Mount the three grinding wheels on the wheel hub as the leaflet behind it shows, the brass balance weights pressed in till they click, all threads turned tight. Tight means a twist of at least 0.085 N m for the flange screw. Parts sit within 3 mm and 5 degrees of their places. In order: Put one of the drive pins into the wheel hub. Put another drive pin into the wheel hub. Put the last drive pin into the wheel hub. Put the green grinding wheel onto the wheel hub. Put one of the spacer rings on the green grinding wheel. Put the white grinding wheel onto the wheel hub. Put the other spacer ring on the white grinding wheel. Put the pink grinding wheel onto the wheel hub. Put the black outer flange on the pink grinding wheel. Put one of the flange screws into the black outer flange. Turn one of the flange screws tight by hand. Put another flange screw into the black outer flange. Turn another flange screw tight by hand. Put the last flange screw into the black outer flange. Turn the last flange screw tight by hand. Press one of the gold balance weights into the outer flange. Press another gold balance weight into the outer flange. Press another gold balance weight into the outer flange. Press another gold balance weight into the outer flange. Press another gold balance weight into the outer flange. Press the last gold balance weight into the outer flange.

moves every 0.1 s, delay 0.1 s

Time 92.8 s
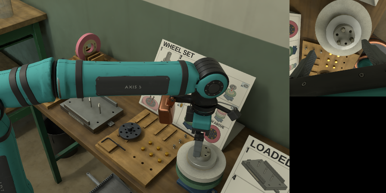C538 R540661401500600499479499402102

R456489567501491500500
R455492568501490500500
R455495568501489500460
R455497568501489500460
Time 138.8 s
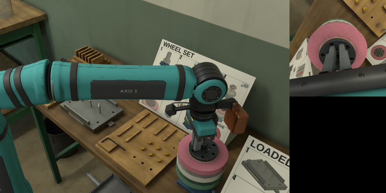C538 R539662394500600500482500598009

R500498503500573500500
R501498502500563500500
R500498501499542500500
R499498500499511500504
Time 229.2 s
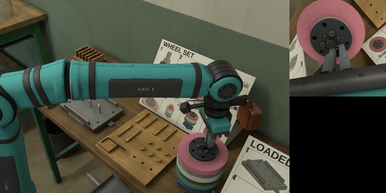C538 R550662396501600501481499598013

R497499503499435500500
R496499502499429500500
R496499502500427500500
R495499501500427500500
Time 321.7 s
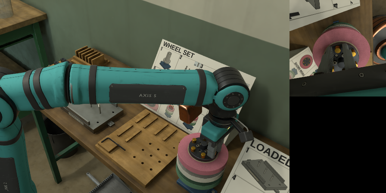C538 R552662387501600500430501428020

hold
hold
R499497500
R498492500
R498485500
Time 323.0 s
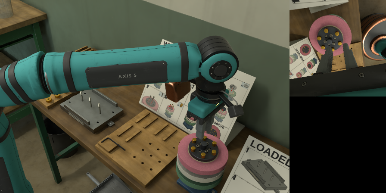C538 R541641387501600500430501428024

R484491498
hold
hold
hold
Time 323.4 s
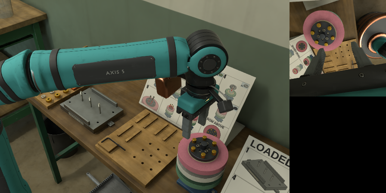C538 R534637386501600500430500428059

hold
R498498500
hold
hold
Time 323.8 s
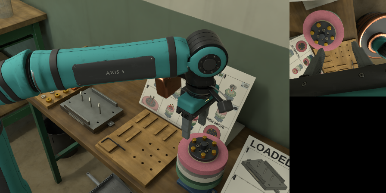C538 R534637386500600500430500428060

hold
hold
hold
hold
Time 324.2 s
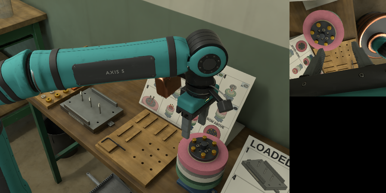C538 R534637386500600500430500428060

done
